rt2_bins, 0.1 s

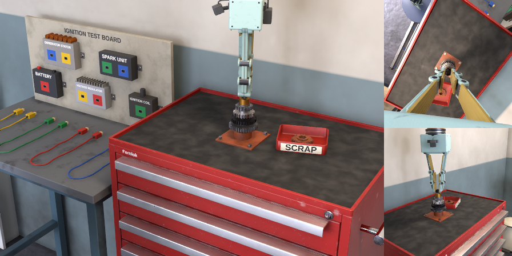R 750 -419 152, 0 0 -100, 91 40 0, 18. Camera -540 -1106 693, 76 50 -41, 55 -84 -1

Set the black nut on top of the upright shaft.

0 128 128 128 128 128 128 255
